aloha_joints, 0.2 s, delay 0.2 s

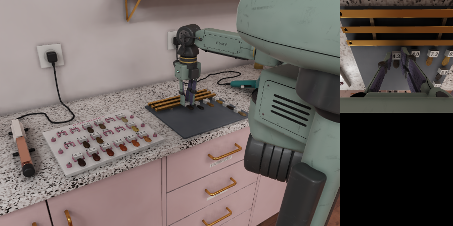R joints 65 102 -87 87 -78 93 26, 750 -199 46, 0 0 -100, -6 -100 0, 21. Torso joints 566. Base. Camera 0 416 476, 73 -52 -45, -58 -82 1
[1.141, 1.781, -1.516, 1.521, -1.363, 1.630, 0.456, 0.18, 0.566, 0.000, 0.000, 0.000]

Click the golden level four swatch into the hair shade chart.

[1.070, 1.830, -1.482, 1.586, -1.310, 1.651, 0.601, 0.10, 0.566, 0.000, 0.000, 0.000]
